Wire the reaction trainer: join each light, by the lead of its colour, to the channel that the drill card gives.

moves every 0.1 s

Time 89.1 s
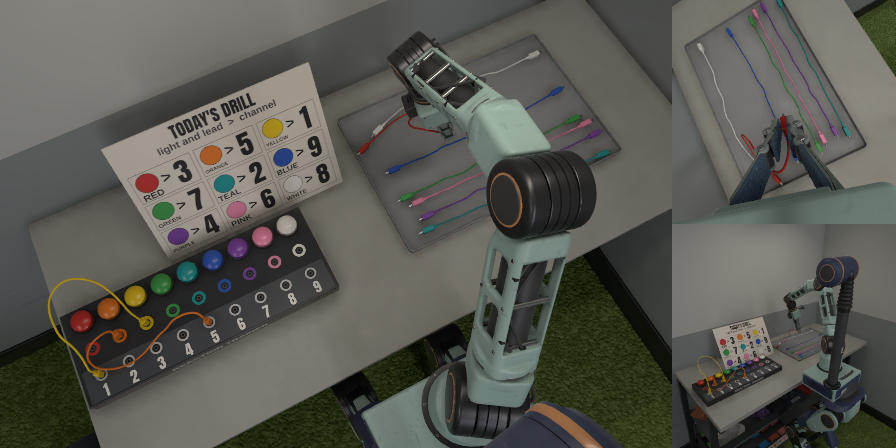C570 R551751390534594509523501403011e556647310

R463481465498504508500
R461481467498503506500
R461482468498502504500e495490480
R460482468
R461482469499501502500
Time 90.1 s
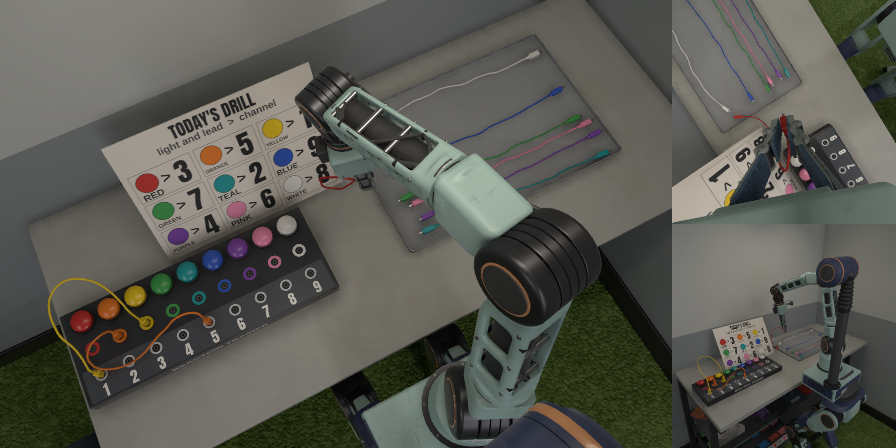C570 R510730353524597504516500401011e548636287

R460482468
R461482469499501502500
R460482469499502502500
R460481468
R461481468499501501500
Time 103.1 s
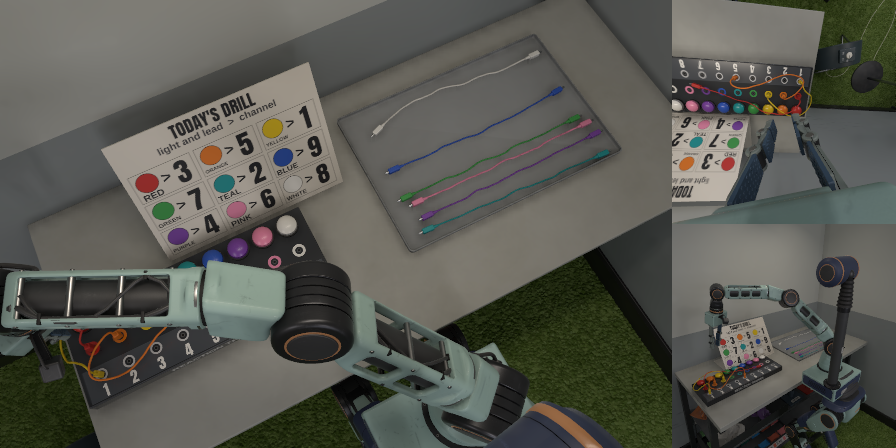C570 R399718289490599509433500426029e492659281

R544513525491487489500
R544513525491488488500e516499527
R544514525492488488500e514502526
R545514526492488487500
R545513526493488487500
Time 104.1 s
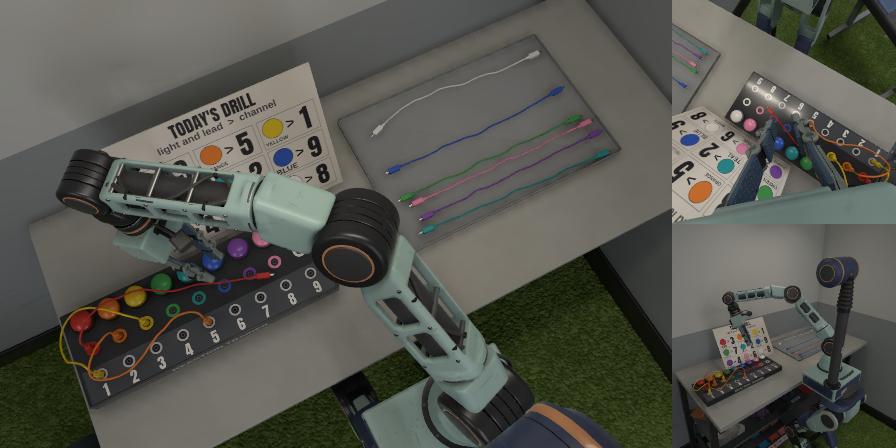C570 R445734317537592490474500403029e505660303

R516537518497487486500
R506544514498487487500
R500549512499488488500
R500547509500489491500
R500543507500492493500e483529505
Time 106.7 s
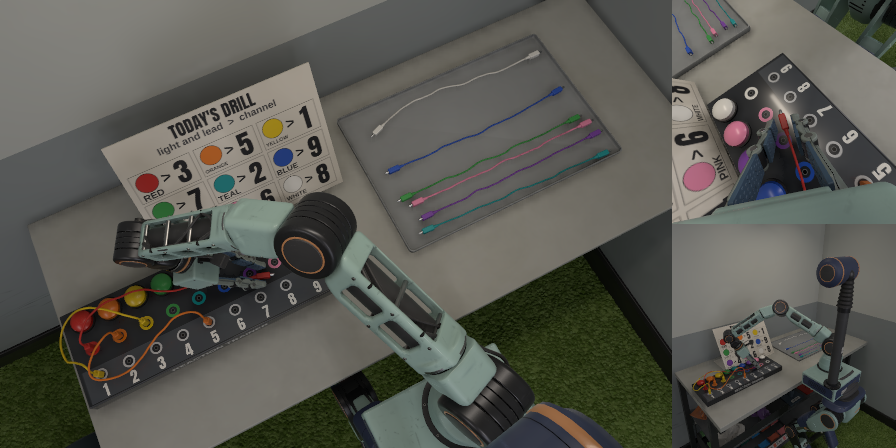C570 R457780324560580505508500400022e492681311

R500502501500500500478
hold
hold
hold
hold
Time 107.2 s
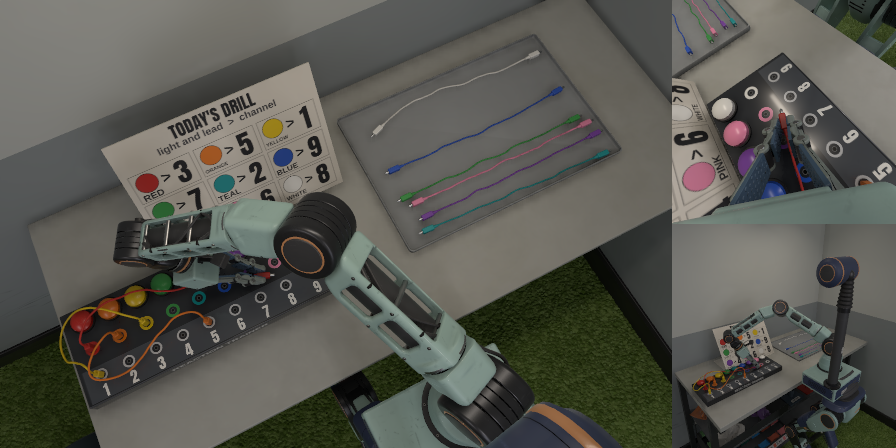C570 R457780324560580505508500400011e492682311

hold
hold
R500498500
R500493500
R499483500500500502500
R497473500500500504500
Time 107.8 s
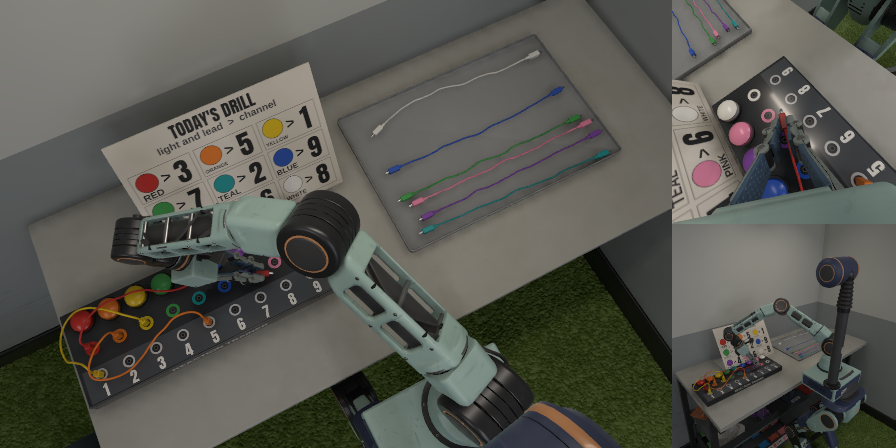C570 R456775324558581505508501400011e493679311

R494464499499501508500
R491458498499501512500
R490454498499502515500e533464496
R489452498499502517500
R488452499499502518500
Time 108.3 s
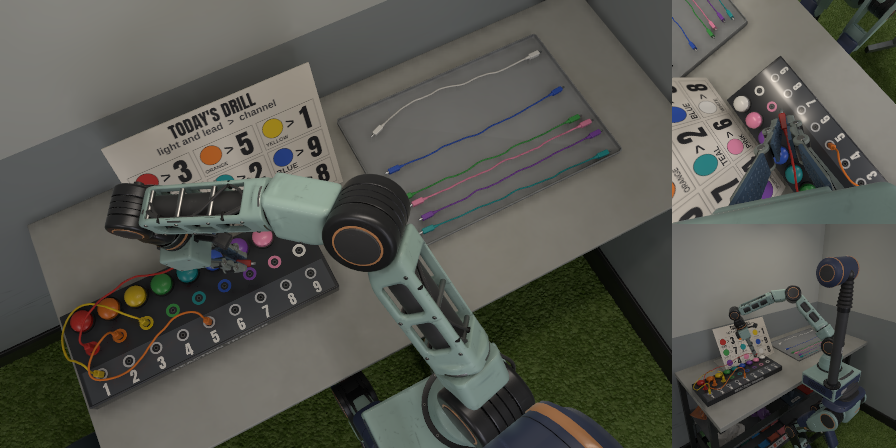C570 R451751323534594502505501400011e508661308

R487453498499502518500
R485454496499502518500
R482456494499502519500
R476462489500502519500
R469468485500501518500
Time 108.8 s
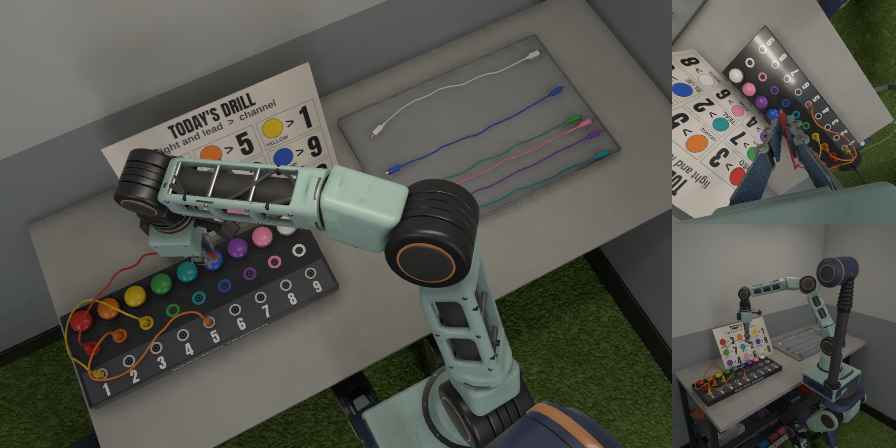C570 R440728319499600500501500400011e525646299

R463473480500501518500
R459477477500502519500
R457478475500502519500e507493490
R458479476500501519500e506495492
R457478476500501519500
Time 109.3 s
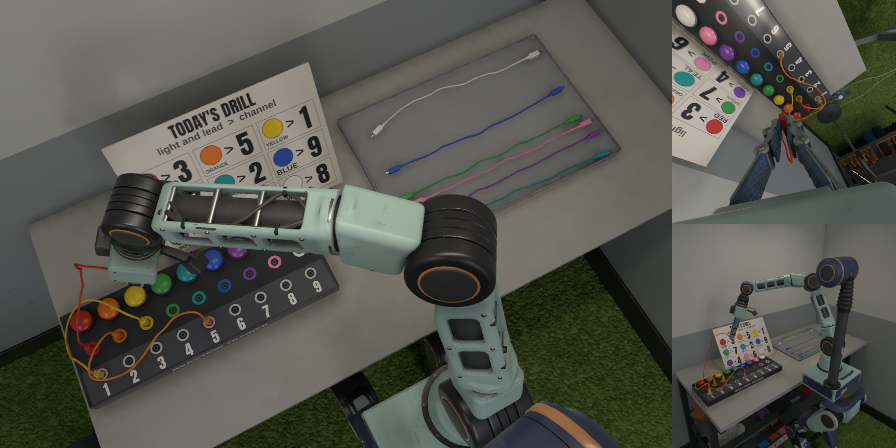C570 R418716306465594500499500400011e529642293

R459479476500501519500
R465486476501501519500
R474495478501501518500
R489509480501501516500
R503524483501501514500
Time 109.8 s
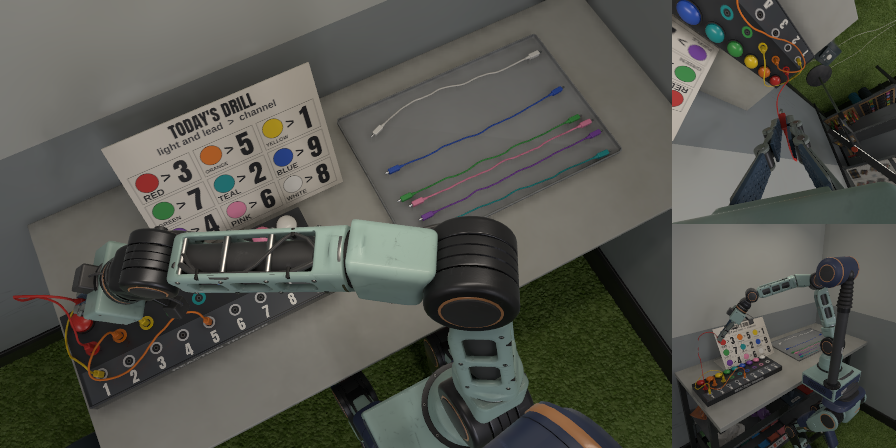C570 R405714293438578502497500400011e533638286

R515536485500501513500
R523543486500500512500
R524546488501500511500
R521545488501500510500
R514543490500500507500
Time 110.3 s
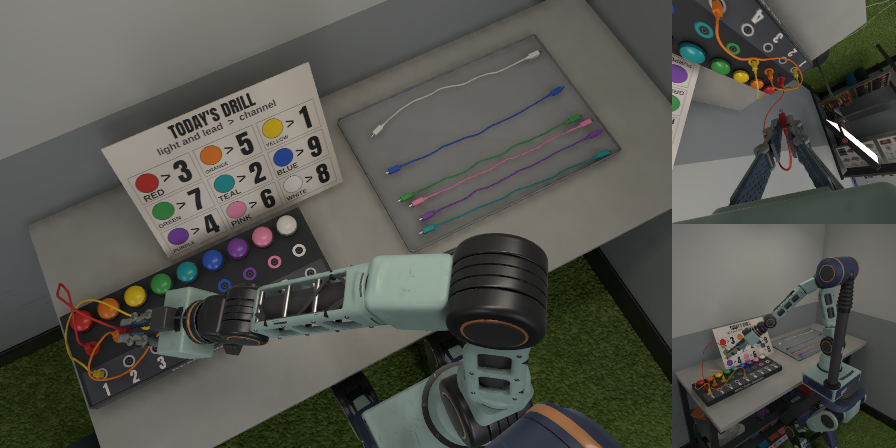C570 R416737286422562503496500400011e538635281

R509541494500500505500
R503541498
R499540500
R497539500
R497539500
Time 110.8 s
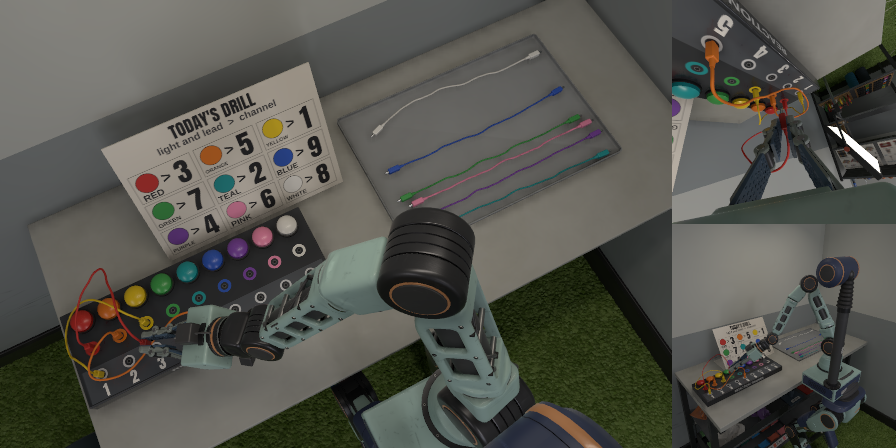C570 R416759285420560503496500400011e522643290

R497535501
R497530500
R498520500
R499512500
R500506500
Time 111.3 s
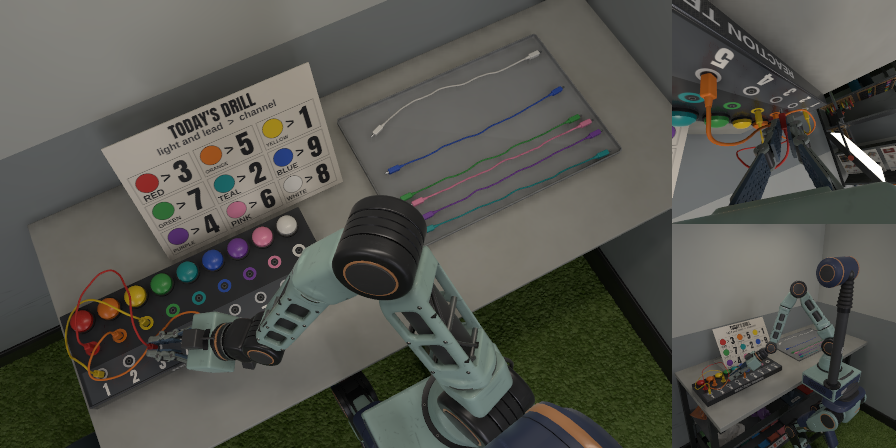C570 R415772285420560503496500400011e511652297

hold
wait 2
R498503502
R496507503
R495508503
R496508503
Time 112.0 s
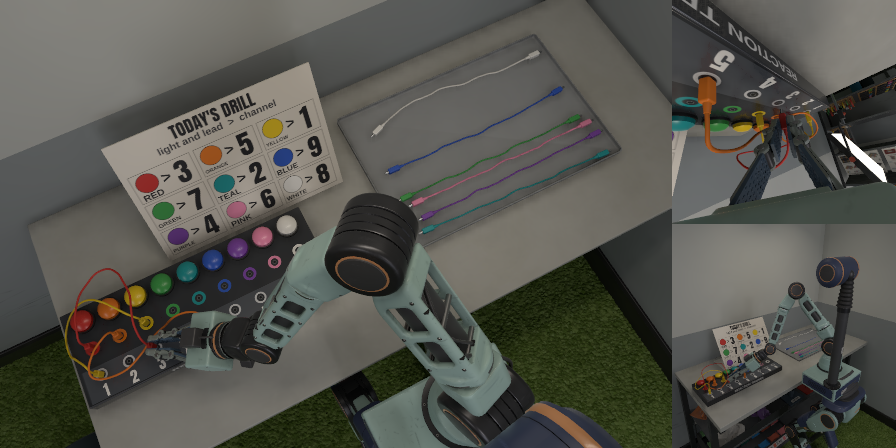C570 R414774286420560503496500400011e509654299

R498509502
R499511501
R500511500
R501511501500501500500
R500514501
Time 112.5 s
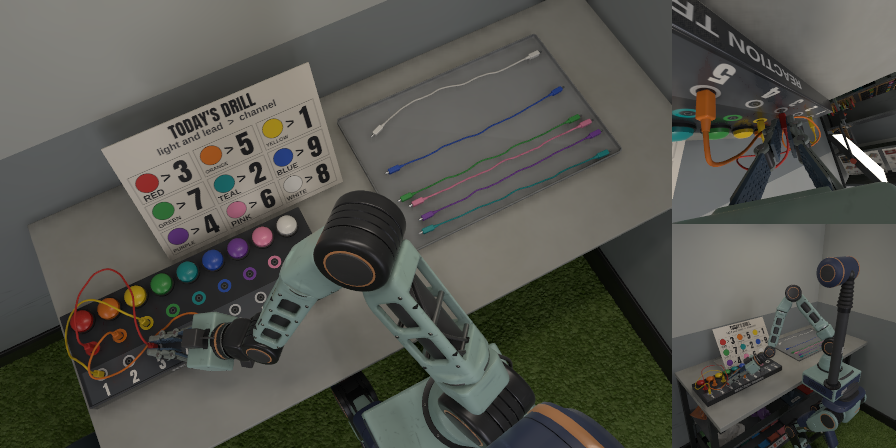C570 R413778287419559503496500400011e505658302

R500516501
R500514501
hold
hold
R500506501
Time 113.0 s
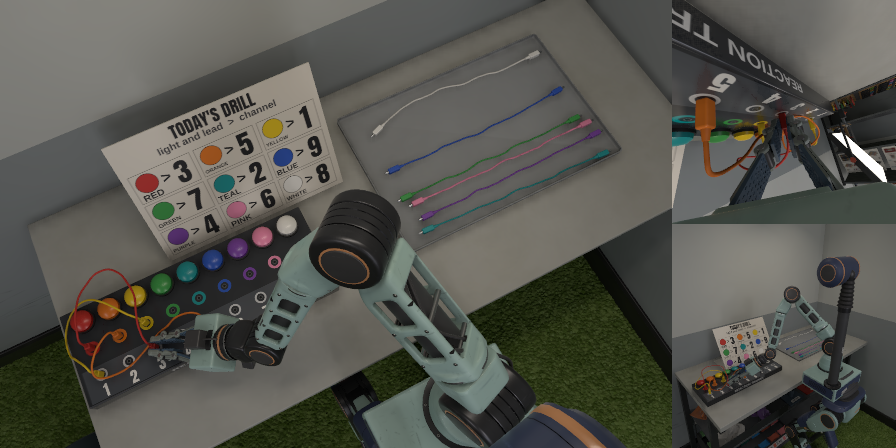C570 R413780287418558503496500400011e504660303

R500501501
R500500501
hold
hold
R500500501500500500515
hold
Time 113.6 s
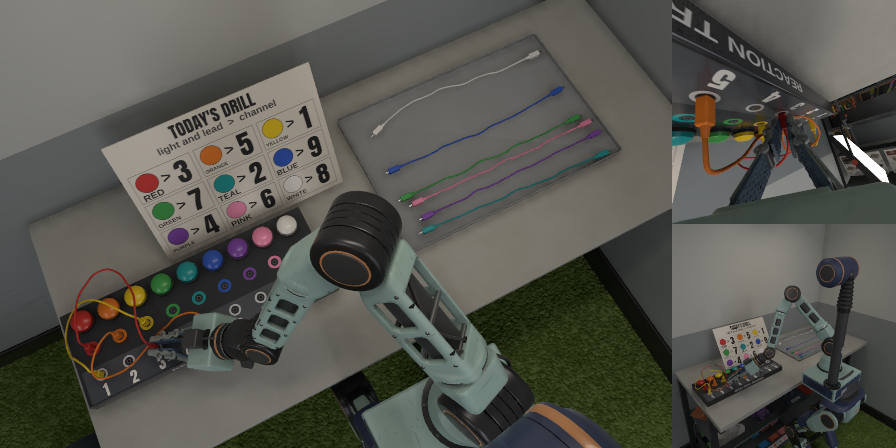C570 R413779287420560503496499400011e505659302

hold
hold
R500500499
hold
R502499500
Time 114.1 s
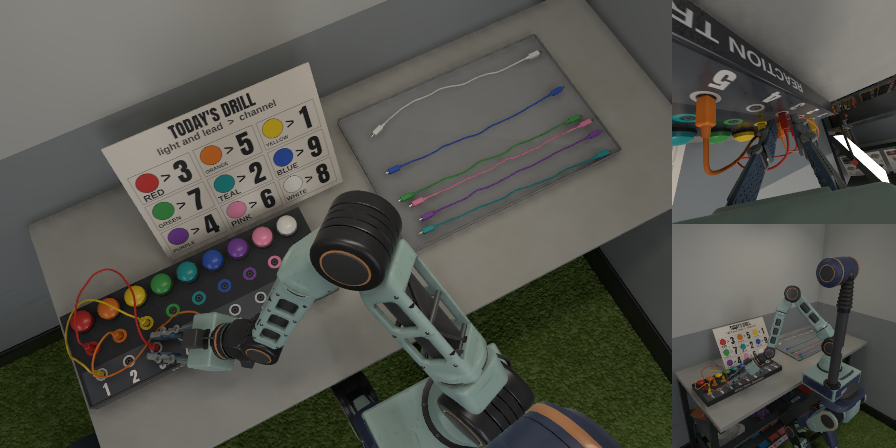C570 R413779287420560503496499400026e505659302

R504496500
R509490499
R514483499
R518477502500501499500
R521473508500503497500
